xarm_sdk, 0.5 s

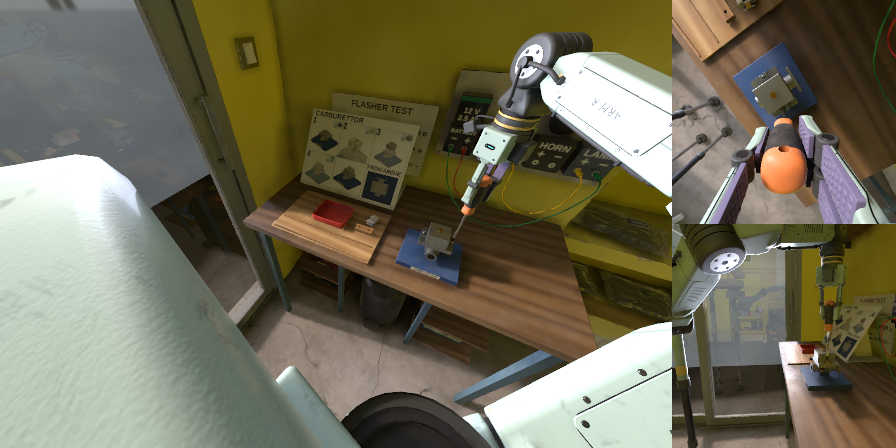R 737 112 1049, 0 2 -100, 96 -29 0, 31. Base. Camera 216 56 1352, 52 50 -69, 69 -73 0
arm.set_servo_cartesian([737.0, 111.8, 1049.3, -180.0, -1.0, 73.2])
arm.set_gripper_position(216)
base.move(0.0, 0.0, 0.0)

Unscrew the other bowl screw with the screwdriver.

arm.set_servo_cartesian([740.0, 108.8, 1049.6, -180.0, -1.1, 3.4])
arm.set_gripper_position(154)
